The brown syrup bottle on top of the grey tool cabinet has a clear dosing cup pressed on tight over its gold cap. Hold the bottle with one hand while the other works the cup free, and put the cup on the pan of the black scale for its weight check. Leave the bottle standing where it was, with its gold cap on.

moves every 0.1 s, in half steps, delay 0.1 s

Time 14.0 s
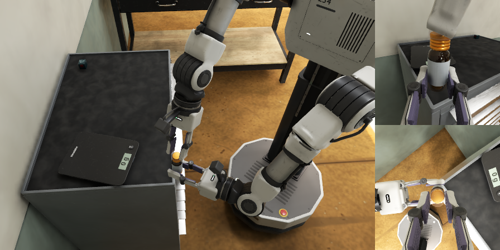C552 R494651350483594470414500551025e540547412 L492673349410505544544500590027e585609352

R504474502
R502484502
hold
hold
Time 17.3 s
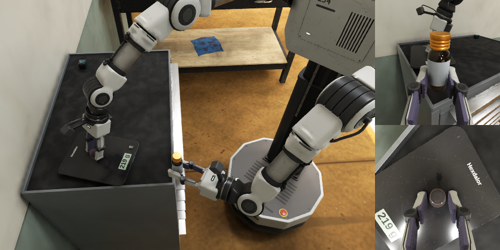C552 R426688373477593473425500566044e494597429 L492673349410505544544500590027e585609352

hold
hold
hold
hold
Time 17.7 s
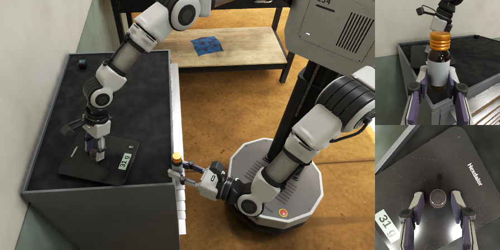C552 R426688373477593473425500566044e494597428 L492673349410505544544500590027e585609352

hold
hold
R506496503
hold
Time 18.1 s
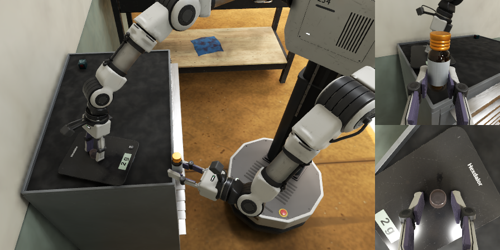C552 R426688373477593473425500566044e494597428 L492673349410505544544500590027e585609352

hold
R506496503
hold
hold
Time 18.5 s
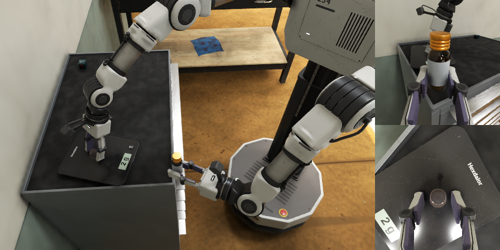C552 R426688373477593473425500566044e494597428 L492673349410505544544500590027e585609352

R506482503
R506462503
R504430500
R506408501500498500500
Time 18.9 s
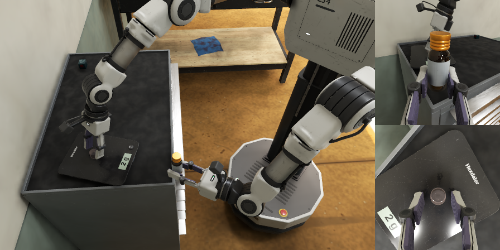C552 R426684373477593473425500566044e494593429 L492673349410505544544500590027e585609352

R510392501500496500500
R518392498500496500500
R541402488502494500500
R569422476502492498500
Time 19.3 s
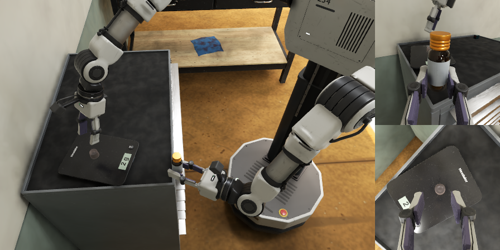C552 R428663373477593472423500564044e496577432 L492673349410505544544500590027e585609352

R591444469502492500500
R604462466500492500500
R608470466500492498500
R608472466500490498500
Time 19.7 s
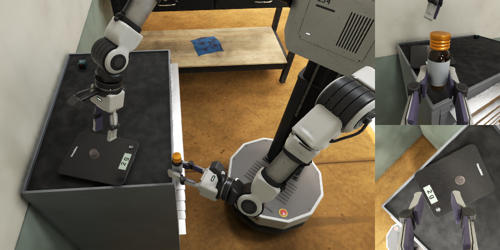C552 R446653367478593471420499560044e505561430 L492673349410505544544500590027e585609352

R606472464500490498500
R608474464500492498500
R608472464500492498500
R608472464500492498500
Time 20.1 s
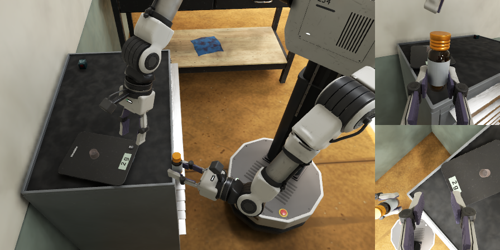C552 R464648360480593471417500556044e518550424 L492673349410505544544500590027e585609352

R608474462500492498500
R606484464500494498500
R591516469
R571550477
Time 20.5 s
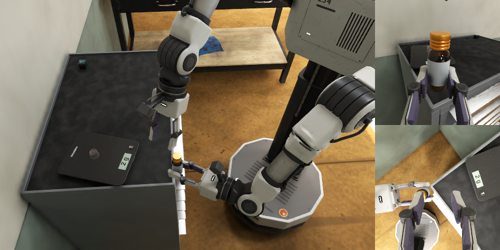C552 R487644352481594470414499552044e535543418 L493673349410505544544500590027e585609352

R541574488498498498500
R516578496
R504564500
R502542502
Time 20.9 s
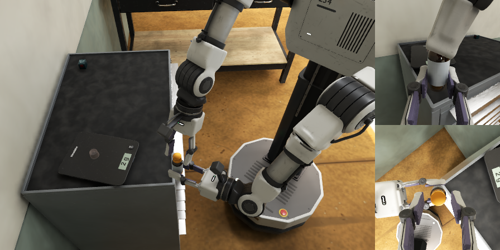C552 R494658350482594470414500551044e540549410 L493673349410505544544500590027e585609352

R504522502
R504512502
hold
hold
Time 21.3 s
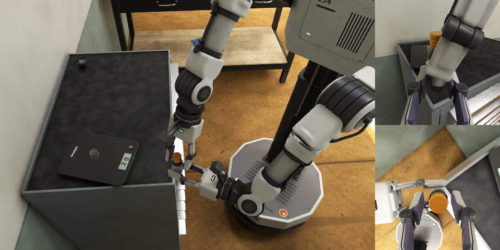C552 R494663350482594469414500551044e538553409 L493673349410505544544500590027e585609352

hold
R504498502500500500478
hold
hold
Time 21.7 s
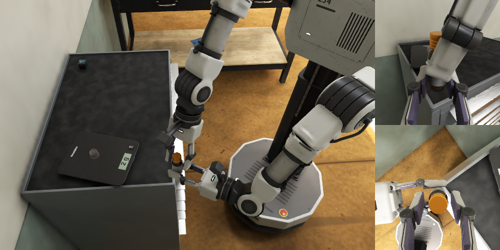C552 R494663350482594470414500551036e538553408 L492673349410505544544500590027e585609352

hold
hold
R504498502500500500492
hold
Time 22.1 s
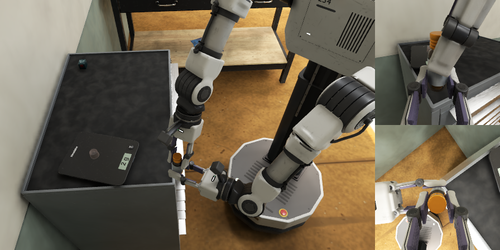C552 R494663350482594470414500551028e538553408 L493673349410505544544500590027e585609352

hold
L502496502500500500532
hold
hold
hold
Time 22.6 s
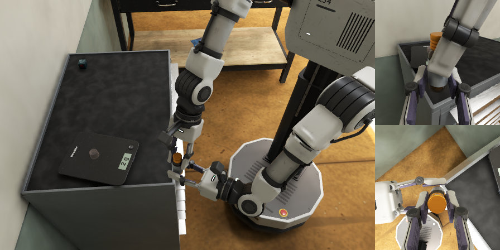C552 R494663350482594470414500551028e538553408 L493673349410505544544500590043e585609352

R500498504 L504498502
R489498509 L510498499
R472498517 L519496494
R446498535 L531492487
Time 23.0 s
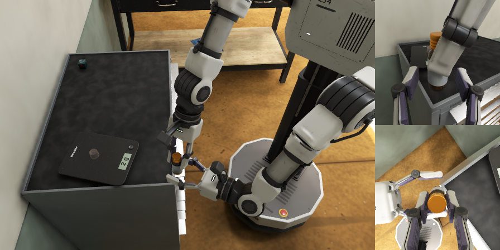C552 R493663350482594470414500551028e537553409 L493673349410505544544500590059e585609352

R424498555 L542490482
R417498572500504502500 L548490480
R420498585500508502500 L548490480500502500500
R427496591500512502500 L546490482
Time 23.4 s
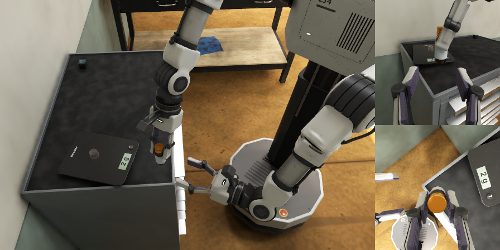C552 R479663360482594469414501551028e524553417 L500672345410505543543500590059e587604348

R434498598502512502500 L538492486
R438498601502512502500 L527494491
R438498601502514500500 L517496494
R436496600502516500500
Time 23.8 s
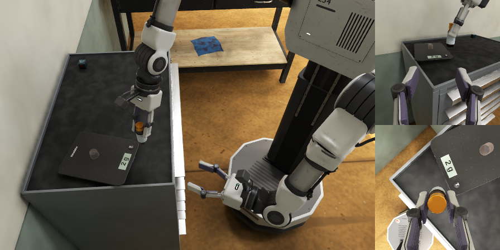C552 R465663379480593470418501557028e509551433 L507671342410505544544500590059e589601344

R436498600502516500500 L504498500
R438498601502516502500
R438496601502516502500
R440496601502516502500
